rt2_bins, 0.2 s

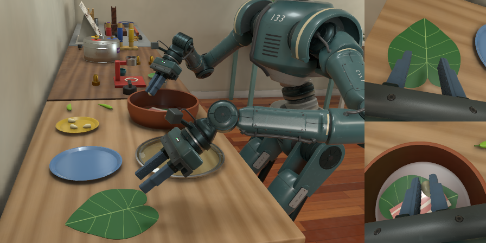R 466 -127 98, 59 30 -75, 45 -89 0, 15. L 569 414 79, 78 3 -62, 4 -100 0, 42. Base. Camera 662 1028 466, -24 -89 -38, -97 24 5

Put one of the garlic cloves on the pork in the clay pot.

0 128 128 117 128 128 128 233 128 128 128 128 128 128 157 128 128 128
